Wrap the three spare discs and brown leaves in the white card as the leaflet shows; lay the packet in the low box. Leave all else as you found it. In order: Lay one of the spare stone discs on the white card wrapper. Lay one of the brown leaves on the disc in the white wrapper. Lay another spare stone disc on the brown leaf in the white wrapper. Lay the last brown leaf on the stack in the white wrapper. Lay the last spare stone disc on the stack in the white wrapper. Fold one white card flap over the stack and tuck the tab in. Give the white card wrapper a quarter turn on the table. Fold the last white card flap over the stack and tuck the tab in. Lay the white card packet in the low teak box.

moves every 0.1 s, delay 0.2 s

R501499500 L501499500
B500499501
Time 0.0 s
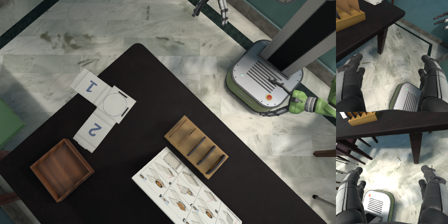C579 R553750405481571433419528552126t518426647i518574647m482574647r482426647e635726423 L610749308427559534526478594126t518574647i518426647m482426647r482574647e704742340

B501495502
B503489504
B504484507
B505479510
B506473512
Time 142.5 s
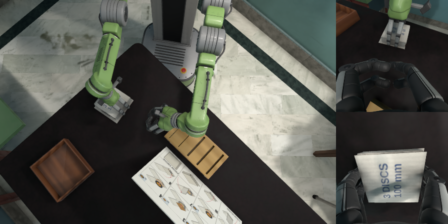C579 R439770314499600501580502440126t518429646i518571648m482572647r482428647e451712390 L482748291431568525535500594000t500500647i518489608m482489608r482511608e541700351

R501501501501500502500t500523504i500464505m500464506r500534505
Rt500526504i500459504m500460505r500538504
Ri500463503m500463504
R500502501t500524504i500464504m500465505r500535505
Rt500523504i500466504m500467505r500533505
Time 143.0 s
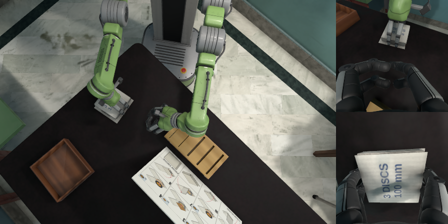C579 R439770313497600501580503440118t519432647i518566648m482567648r482433648e452712389 L482748291431568525535500594000t500500647i518489608m482489608r482511608e541700351

Rt500521504i500469504m500470505r500530505
Rt500520504i500471504m500472505r500528505
Rt500519504i500473504m500474505r500527505
Rt500513503i500481504m500482504r500518504
Rt500504501i500495502m500495502r500505502
Rt500499500i500501500m500500501r500500501
Rt500499500m500501500r500499500
Rt500499500i500501500m500501500r500499500
Rt500499501i500502500m500501500
Rt500498500i500504499m500502499r500499499
Rt500498500i500504499m500502499
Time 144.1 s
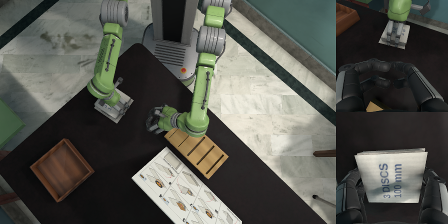C579 R439770313497600501580504440126t519427647i518568648m482571647r482428648e452712389 L482748291431568525535500594000t500500647i518489608m482489608r482511608e541700351

Rt500499500i500504499r500499499
Ri500504500
Rt500501500i500505499r500501501
R500501501501501501500r500502501
hold
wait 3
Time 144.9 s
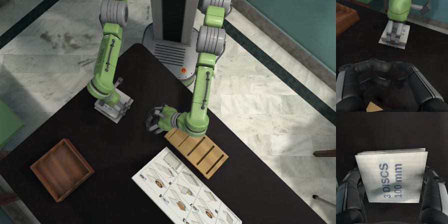C579 R439770313497600502579504439126t519426647i518573647m482573647r482429647e452712389 L482748291431568525535500594000t500500647i518489608m482489608r482511608e541700351

hold
Ri500501499
Ri500500499
Ri500499500
hold
Rm500500501
Ri500499501
Rm500499501
hold
Ri500498501r500501501
hold
Rm500499500r500502501
hold
Rm500499500
Ri500498501
hold
Rr500503500
hold
Ri500497500
Ri500497501r500502501
Rr500501501
Ri500497501m500498500
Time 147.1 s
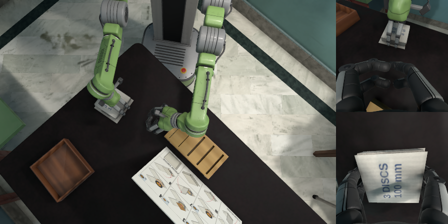C579 R439770313497600502579504439126t519426647i518572647m482573647r482429648e452712389 L482748291431568525535500594000t500500647i518489608m482489608r482511608e541700351

hold
hold
hold
Ri500497501m500499501
hold
hold
Rr500503501
hold
hold
Ri500496502
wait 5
Ri500496501
hold
hold
hold
Rr500503502
hold
hold
Rt500498500i500497501m500501500r500502501
Rt500496498i500501499m500504498r500499499
Ri500503498m500506497r500497498
Ri500505497m500507496r500495497
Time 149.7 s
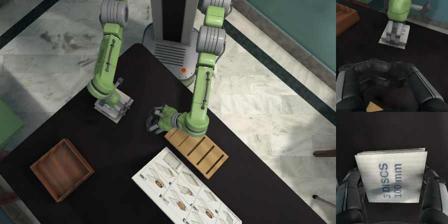C579 R439770313496600502579504439126t519424646i518572647m482573647r482428648e452712389 L482748291431568525535500594000t500500647i518489608m482489608r482511608e541700351

Ri500505497
Ri500505498m500501500
Rm500499501r500498499
Ri500501500m500498501
Ri500499501
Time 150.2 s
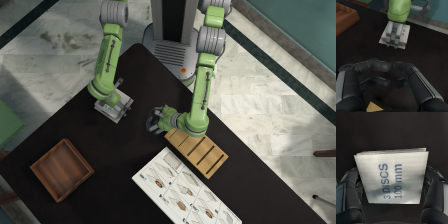C579 R439771313496600503579505439126t519422645i518579644m482579644r482423645e452712389 L482748291431568525535500594000t500500647i518489608m482489608r482511608e541700351

R501497501
R500494501
R500489501
R498485502
R494484502499499499500
R490486503499498498500
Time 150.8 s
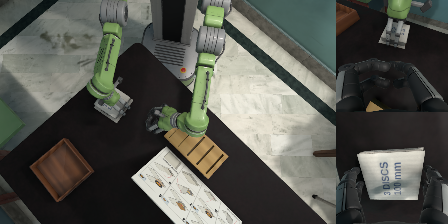C579 R438767313496600502579505439126t519422645i518578645m482578644r482422645e452710389 L482749291431568525535500594000t500500647i518489608m482489608r482511608e541700351

R486489503499498498500
R484493503498498498500
R487496502499498498500
R492498502
R497500501
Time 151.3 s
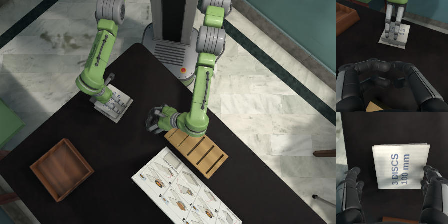C579 R432762314500600500581500442126t519422645i518578645m482578644r482422645e448709390 L482749291431568525535500594000t500500647i518489608m482489608r482511608e541700351

R499504502499500500500
R500507502
R500508501
R501507501
R500505501
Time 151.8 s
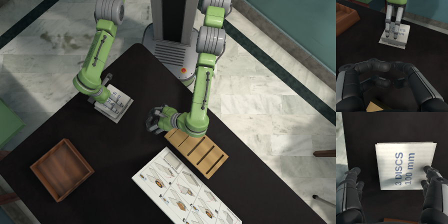C579 R431765315500600499582499442126t519422645i518578644m482578644r482422645e448710390 L482748291431568525535500594000t500500647i518489608m482489608r482511608e541700351

R500505501
Rm500499501
R501504501
hold
Ri500498501
hold
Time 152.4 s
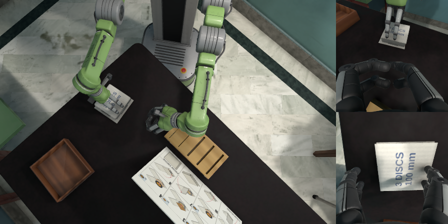C579 R430765314501600498582498443126t519422645i518579644m482578644r482422645e447711391 L482748291431568525535500594000t500500647i518489608m482489608r482511608e541700351

hold
R501500501t500498499i500500499m500501500r500498499 L501499501500498500500
R501496501 L503499503500494500500e503513510
R501487501502502501500i500501500m500501499 L505498505500489501500
R502478502501503500500i500501500 L506496507500485501500e508526526
R502478502501507498500i500501500 L506495508500483501500
R502484502501511495500 L507495509500482501500
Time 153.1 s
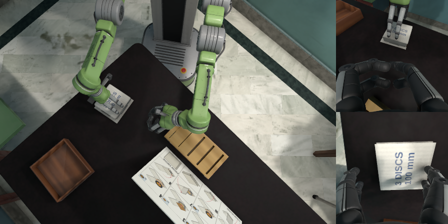C579 R431762314501600499581499441126t519420644i518579643m482579644r482421644e447708390 L484748292429568517523500597000t500500647i518489608m482489608r482511608e544708359

R502490501502514493500 L507496508500482501500
R502496500502516492500 L506496507500482501500
R502499500501516492500e493499496 L506496507500482501500e502508516
R503498500501516492500 L506496507499482501500e503513530
R503498501502516492500e494500498 L506496508499481501500e503515531
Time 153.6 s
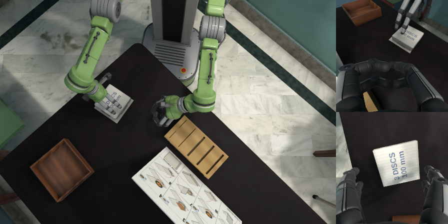C579 R432756314512599500564492424126t519420644i518580643m482579644r482421644e444702389 L487746295426567492490500599000t500500647i518489608m482489608r482511608e547717376

R503497501501516492500 L506496509500482501500e502512529
R503498501501516492500 L506496508500482501500e502510526
R503498501501516492500e495504501 L506496507499482501500e501505514
R503499501502516492500 L506496507499482501500
R503498500502516492500 L505496507499482501500
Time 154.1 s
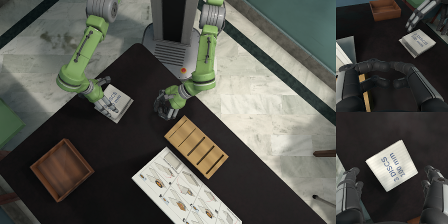C579 R434755314526596497537487408126t519420644i518580643m482579643r482421644e442703389 L491744298432566467456500590000t500500647i518489608m482489608r482511608e549724392

R503498500501517492500 L505496507500481501500
R503498502501517492500 L506496507500482500500
R503498502501516492500 L506496507500483500500
R504498501501516492500 L505496506499484501500
R503498501502516492500 L503497505499487501500
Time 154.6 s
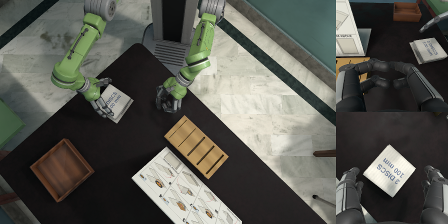C579 R436754314538592489505486401126t519420644i518580643m482579643r482421644e440703393 L494742300447565446429500570000t500500647i518489608m482489608r482511608e550726405

R503499501502516492500 L502498504500492500500
R504498501501516492500 L502498502500496500500
R504498501501516492500
R504498501501516493500
R504498501501516493500
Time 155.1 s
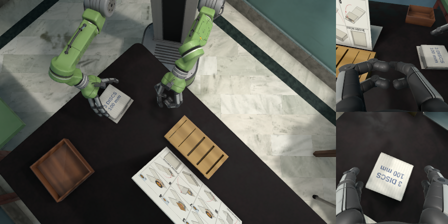C579 R438753313547586478473490404126t519420644i518580643m482579643r482421644e440704398 L496740301456564437418500557000t500500647i518489608m482489608r482511608e551726408

R504498501501516492500
R503498501501514492500
R502498501501510495500
R502499501501506497500
R501499501500503498500
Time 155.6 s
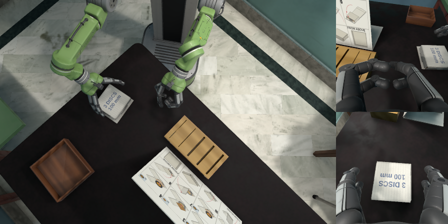C579 R439752313550580466446498416126t519420644i518580643m482579643r482421644e442706404 L496740301456564437418500557000t500500647i518489608m482489608r482511608e551726408

R501500501500502499500
hold
hold
hold
hold
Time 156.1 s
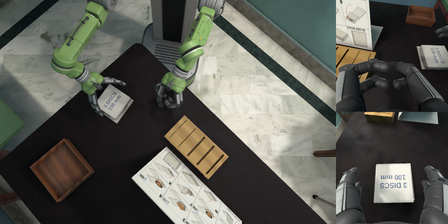C579 R440752313550579464442500418126t519420644i518580643m482579643r482421644e442706405 L496740301456564437418500557000t500500647i518489608m482489608r482511608e551726408

hold
L501500500
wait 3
R501503500t500503501i500497501m500498501r500504501 Le500494502
R502507500t500507503i500491504m500492504r500510504
R502514500t500502501i500498501m500498501r500503501
R503520499t500507503i500491504m500491504r500509504
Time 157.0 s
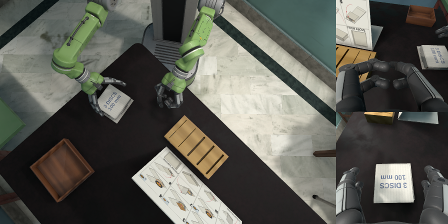C579 R440753313550579464442500418126t519422644i518578644m482579644r482423644e442706405 L496740301456564437418500557000t500500647i518489608m482489608r482511608e551724409

R503521498t500498499i500503499m500502499r500496498 L500499501
R503520499m500503499r500495498
R502516500
R501512501r500497499
R501508501
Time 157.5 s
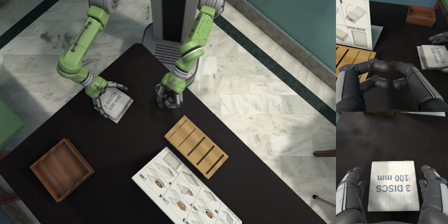C579 R441764312550579464442500418126t519423645i518576645m482576646r482424645e442710404 L496741301456564437418500557000t500500647i518489608m482489608r482511608e551725409

R501505501
hold
hold
Rt500507502i500497501m500496501r500502501
Rt500509502i500492502m500490502r500508502
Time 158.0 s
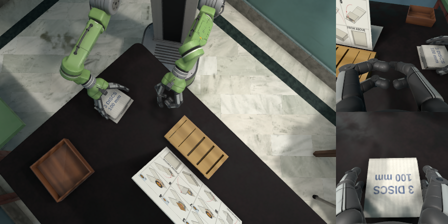C579 R441767312550579464442500418126t519423645i518577645m482577645r482423645e442712404 L496741301456564437418500557000t500500647i518489608m482489608r482511608e551725409

Rt500508502i500489502m500488501r500511502
Rt500504500i500493500m500499500r500508501
Rt500502500i500495500r500503500
Rt500502500i500497500m500504500r500500501
Rt500502500i500497500
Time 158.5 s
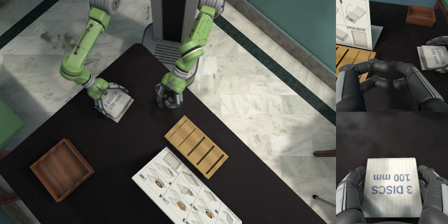C579 R441767312550579464442500418117t519433647i518566646m482571646r482431646e442712404 L496741301456564437418500557000t500500647i518489608m482489608r482511608e551725409

Rt500503500i500498500
Rt500504502i500491502m500489503r500512503
Rt500514503i500477503m500473505r500528504
Rt500525502i500461500m500459503r500543502
Rt500526501i500459498m500458502r500546501
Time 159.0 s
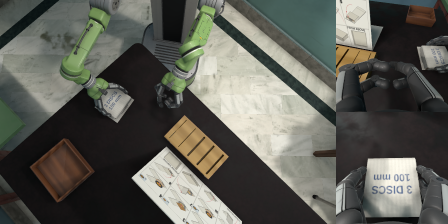C579 R441767312550579464442500418108t519437648i518561647m482567648r482432647e442711404 L496741301456564437418500557000t500500647i518489608m482489608r482511608e551725409

Ri500462498m500457502
Rt499516501i500467499m500462502r500542502
Rt499512501i500472500m500467503r500537503
R501501501501500501500t499508501i500478501m500474503r500531503
Rt499503500i500485501m500481503r500524503
Rt499499500i500491501m500486503r500518503
Rt499497500i500495501m500491502r500514503
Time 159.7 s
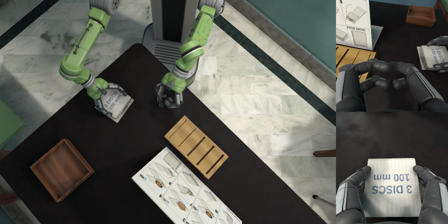C579 R441767312551578463442500418095t519444649i518556648m482566648r482432647e442711404 L496741301456564437418500557000t500500647i518489608m482489608r482511608e551725409

Rt499495500i500498501m500494502r500511503
Rt499494499i500500501m500496501r500510502
R501501501m500495501
R501498501t499499500i500494501m500490502r500515503
R501494501501500501500t499501501i500491501m500486503r500519504
R501486501501501501500t499502501i500490501m500485503r500519504
R501477501501503501500r500519504
R501469502500508500500
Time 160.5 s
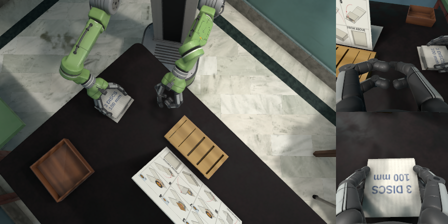C579 R441766312550578464442500419094t519444649i518554649m482566648r482432647e442711405 L496741301456564437418500557000t500500647i518489608m482489608r482511608e551725409

R500465503500512500500
R494466504500515500500m500486503
R487471505500517500500i500494501m500487503r500518504
R478481508500518500500t500499500r500517504
R470489510500518500500i500495500m500488502
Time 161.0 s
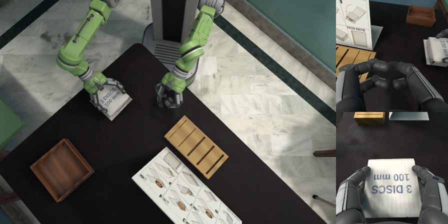C579 R439750312542579455426500432093t519444649i518553649m482566648r482431647e445708412 L496741301456564437418500557000t500500647i518489608m482489608r482511608e551725409

R465493512500518500500m500488503r500517503
R464494512500518500500t500501500i500494500m500487503r500519504
R464495512500518500500r500518504
R464494512500518500500t499500500
R464494512500519501500i500495500m500488502r500517503
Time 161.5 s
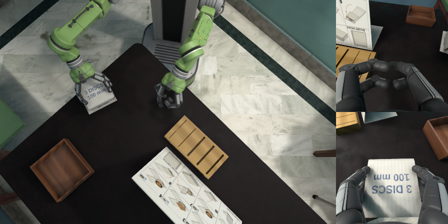C579 R421745318524578443408500461094t519444649i518553649m482566648r482431647e445713419 L496741301456564437418500557000t500500647i518489608m482489608r482511608e551725409

R464494512500519501500
R464495512501518500500t500499499r500516503
R464495511501518500500i500496500m500489502
R464494511500518501500t500498499i500497500m500490502r500514503
R464494512500519501500t500497500i500499500m500492502r500512503
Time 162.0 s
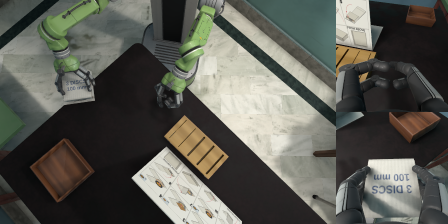C579 R401743324504579439400501494094t519443649i518554649m482566648r482431646e444714422 L496741301456564437418500557000t500500647i518489608m482489608r482511608e551725409

R465494512500519501500t500495500i500501500m500495502r500510503
R464494511500518501500i500503500m500496501r500509502
R464494511500518500500i500502500m500494502r500509502
R464494511500519500500t500503500i500495501m500488503r500514503
R464495511500519501500t500507501i500489501m500482504r500519503
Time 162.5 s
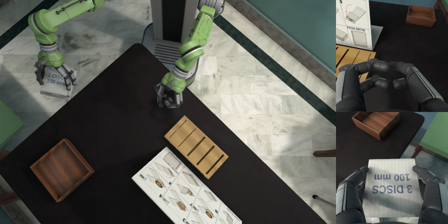C579 R380741330483579441404500528101t519439648i518556648m482568647r482432647e441713421 L496741301456564437418500557000t500500647i518489608m482489608r482511608e551725409

R465494511500518501500t500508501i500487501m500480504r500522504
R467494511500517500500i500487501m500480504
R469494510500516500500
R478495507501512501500
R487496505501508501500i500489500m500482503r500522503
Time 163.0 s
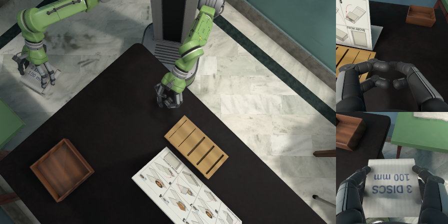C579 R360739336465579450419501558092t519445649i518553649m482566648r482432647e436711419 L496741301456564437418500557000t500500647i518489608m482489608r482511608e551725409

R495497503500504501500t500501500i500491500m500484503r500521503
R499497502t500499500i500493501m500486503r500519504
R501498502500501500500t500498499i500496500m500489502r500516503
Rt500497499i500498500m500491502r500514503
R501498501t500496500i500499500m500492502r500513503
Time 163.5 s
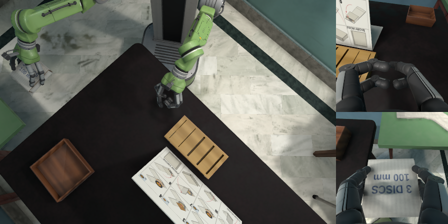C579 R354739338459579454425500567093t519444649i518553649m482566648r482431646e434710418 L496741301456564437418500557000t500500647i518489608m482489608r482511608e551725409

Rt500496500i500501500m500493502r500512503
Rt500496500m500494502r500511503
Rt499500500i500498500m500491502r500513503
Rt500504501i500493501m500486503r500517504
Rt500507501i500489501m500481504r500521504
R503497501t500507501i500488501m500481504r500522504
